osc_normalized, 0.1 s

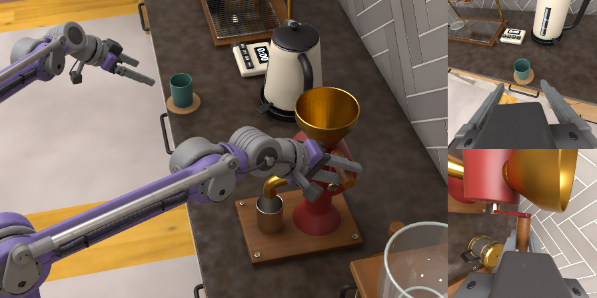R 549 -457 281, 67 -45 -59, 42 -42 80, 24. L 700 180 157, 64 -30 -71, -43 -90 0, 80. Camera -265 -761 1204, 57 41 -71, 55 -83 -4

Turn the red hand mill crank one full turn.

[0.000, 0.000, 0.000, 0.004, 0.000, 0.000, 0.48, 0.000, 0.000, 0.000, 0.000, 0.000, 0.000, -1.00]
